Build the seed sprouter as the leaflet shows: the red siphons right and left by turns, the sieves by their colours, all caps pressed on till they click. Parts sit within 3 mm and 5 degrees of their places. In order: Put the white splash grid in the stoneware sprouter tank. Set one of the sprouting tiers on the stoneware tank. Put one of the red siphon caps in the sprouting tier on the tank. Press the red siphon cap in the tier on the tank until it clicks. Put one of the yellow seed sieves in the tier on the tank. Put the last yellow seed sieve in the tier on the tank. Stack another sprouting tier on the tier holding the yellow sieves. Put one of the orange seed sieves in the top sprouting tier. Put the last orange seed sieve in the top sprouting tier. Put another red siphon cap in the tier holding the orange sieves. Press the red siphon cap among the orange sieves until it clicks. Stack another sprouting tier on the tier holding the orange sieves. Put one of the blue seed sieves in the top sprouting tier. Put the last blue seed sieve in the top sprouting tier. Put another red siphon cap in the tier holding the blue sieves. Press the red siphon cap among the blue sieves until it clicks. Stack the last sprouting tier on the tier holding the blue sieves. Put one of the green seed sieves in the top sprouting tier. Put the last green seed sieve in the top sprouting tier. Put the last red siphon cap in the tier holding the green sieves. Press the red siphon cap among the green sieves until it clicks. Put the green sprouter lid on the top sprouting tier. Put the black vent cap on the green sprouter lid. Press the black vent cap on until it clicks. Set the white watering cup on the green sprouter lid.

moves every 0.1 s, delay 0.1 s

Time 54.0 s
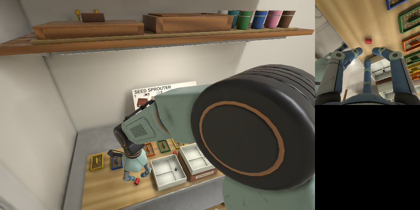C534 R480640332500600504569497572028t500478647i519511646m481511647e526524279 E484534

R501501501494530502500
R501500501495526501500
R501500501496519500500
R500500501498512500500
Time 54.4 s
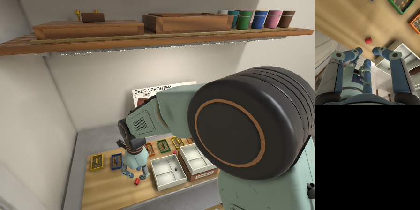C534 R480641332497600496594504534028t500478647i519511646m481511647e526525281 E484534

R500500501499506500500
R500500500
hold
hold
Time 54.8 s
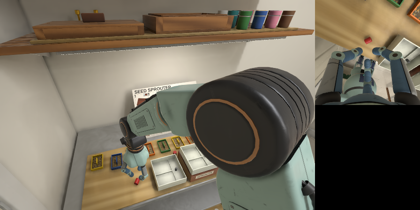C534 R480641332497600494597505523028t500478647i519511646m481511647e526526282 E484534

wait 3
R499505502
R499511505500500501500
R498518509500499502500
R497521510500499503500
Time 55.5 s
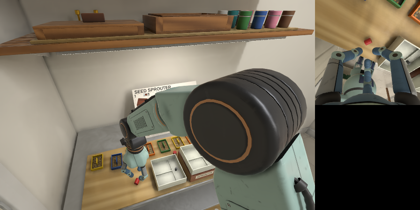C534 R480643333496600494597505523028t500478647i519511646m481511647e525527283 E484534

R498519507
R499514504
R499511502
R499511500
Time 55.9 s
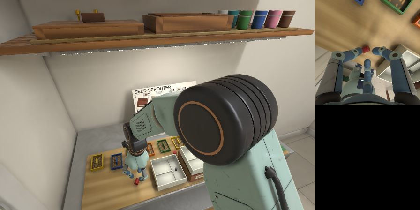C534 R479650336494600494597507524028t500478647i519511646m481511647e523531288 E484534

R500510500
R500510500
R500509499
R500508499
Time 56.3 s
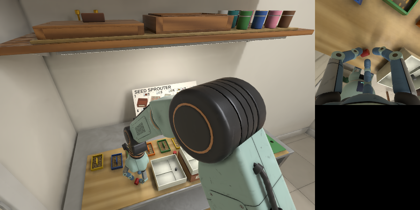C534 R478655337494600494597507524028t500478647i519511646m481511647e521533290 E484534

R499505500
hold
R500500500
Rt500505500i496498500m504498500
